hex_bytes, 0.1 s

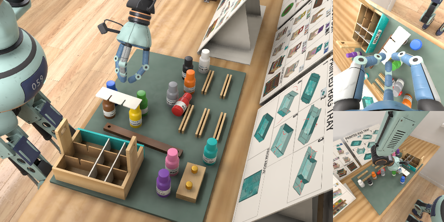R -100 675 787, -23 82 -52, 24 57 78, 15, tips 0 -15 145, 14 8 145, -13 8 145. Base. Camera 821, 1 72 70, 100 -2 0

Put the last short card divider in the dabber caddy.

81782A7E58A7803914E758007C981284C82F8247AB827826800800800
